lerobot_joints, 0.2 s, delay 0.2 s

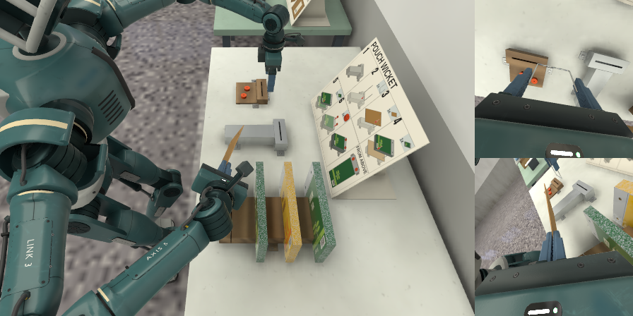R joints 104 87 -115 126 -39 40 136, 372 -189 183, 21 86 -47, 83 -41 -37, 1. L joints 100 27 -107 69 103 -82 30, 573 178 132, 0 0 -100, -16 -99 0, 82. Torso joints 378. Base. Camera 340 -590 762, 9 59 -80, 99 -16 -1
{"right_j1.pos": 103.8, "right_j2.pos": 87.0, "right_j3.pos": -114.9, "right_j4.pos": 125.6, "right_j5.pos": -39.4, "right_j6.pos": 39.7, "right_j7.pos": 135.9, "right_grip.pos": 1, "left_j1.pos": 100.3, "left_j2.pos": 26.8, "left_j3.pos": -107.3, "left_j4.pos": 68.7, "left_j5.pos": 103.1, "left_j6.pos": -82.0, "left_j7.pos": 30.1, "left_grip.pos": 75, "t1.pos": 378.4, "forward.pos": 0.0, "left.pos": 0.0, "turn_left.pos": 0.0}

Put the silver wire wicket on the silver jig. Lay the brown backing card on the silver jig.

{"right_j1.pos": 54.1, "right_j2.pos": 80.4, "right_j3.pos": -79.7, "right_j4.pos": 131.9, "right_j5.pos": -21.7, "right_j6.pos": 12.5, "right_j7.pos": 131.0, "right_grip.pos": 0, "left_j1.pos": 98.6, "left_j2.pos": 13.4, "left_j3.pos": -106.1, "left_j4.pos": 60.7, "left_j5.pos": 104.3, "left_j6.pos": -81.7, "left_j7.pos": 35.5, "left_grip.pos": 66, "t1.pos": 381.0, "forward.pos": 0.0, "left.pos": 0.0, "turn_left.pos": 0.0}
